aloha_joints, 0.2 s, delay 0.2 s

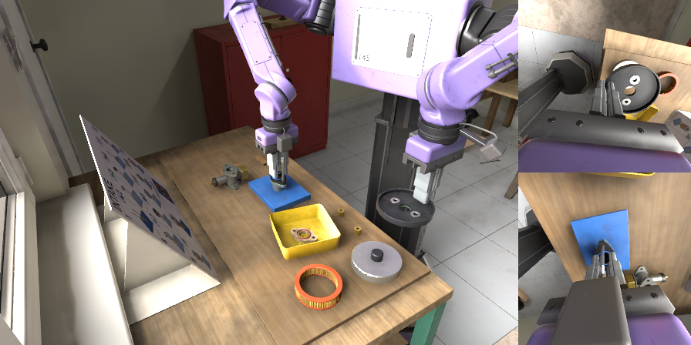R joints 119 20 43 109 -54 -58 11, 442 -91 86, 0 0 -100, 96 -27 0, 17. L joints 152 43 17 123 102 64 99, 421 267 176, 0 0 -100, 96 -27 0, 4. Torso joints 761. Base. Camera 1010 465 606, -56 -62 -55, -71 70 -6
[2.659, 0.750, 0.294, 2.149, 1.775, 1.118, 1.734, 0.04, 2.077, 0.352, 0.748, 1.898, -0.949, -1.015, 0.191, 0.19, 0.761, 0.000, 0.000, 0.000]

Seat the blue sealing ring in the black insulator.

[2.659, 0.750, 0.294, 2.148, 1.775, 1.118, 1.734, 0.00, 2.062, 0.343, 0.741, 1.889, -0.963, -0.999, 0.191, 0.19, 0.761, 0.000, 0.000, 0.000]
